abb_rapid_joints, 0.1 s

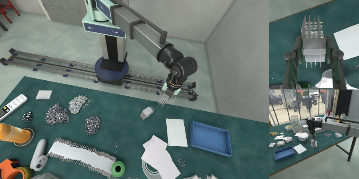R joints -42 97 178 188 0 -97 57, 662 546 139, 0 0 -100, 27 96 0, 35. Torso joints 530. Base. Camera 980 404 693, -51 -4 -86, -19 98 7
MoveAbsJ [-41.7,96.8,177.8,187.7,0.0,-96.8,57.1], vmax, fine, tool0;
g_MoveTo 34.6;
Set_torso [530.0];
Set_base [0.0,0.0,0.0];

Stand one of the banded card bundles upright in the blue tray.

g_MoveTo 22.2;
Set_base [-1.2,57.6,-0.1];
